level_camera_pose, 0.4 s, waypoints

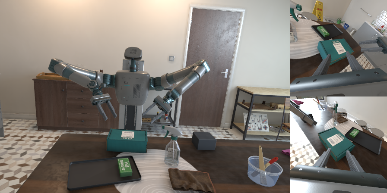R -193 460 1188, 56 65 -51, -68 1 -73, 64. L 49 455 1195, -68 53 -51, -73 -56 40, 64. Base. Camera 617, 2 25 97, 100 -7 0
R452615547556565449432501427064 L512614549432553449427444540064 B500500500

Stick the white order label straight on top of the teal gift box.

done
